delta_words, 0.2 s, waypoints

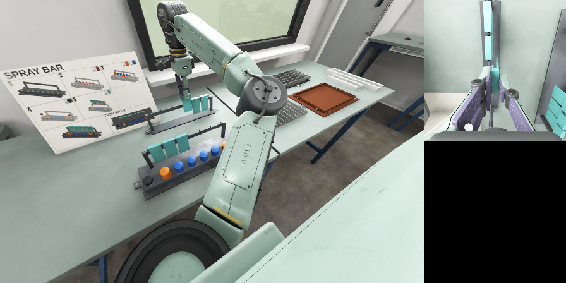R -113 310 545, 0 100 0, 49 0 -87, 11. Base. Camera 452, 0 74 67, 100 0 0

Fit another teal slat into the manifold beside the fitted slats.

R right 14 up 33 near 35 tipaway 0 close 11 B500500500
